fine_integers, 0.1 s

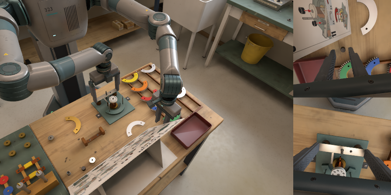R 469 1 50, 0 0 -100, 0 100 0, 123. L 776 98 55, 0 0 -100, -100 -1 0, 35. Base. Camera 1067 -339 821, -44 48 -76, 66 75 9
46937,143,5036,-63,31400,24,12348,77616,9848,5467,22270,-22150,24,3542,0,0,0

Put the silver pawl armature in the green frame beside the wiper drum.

46921,118,4956,-58,31407,44,12800,77623,9850,5456,22267,-22148,25,3542,3,-2,1
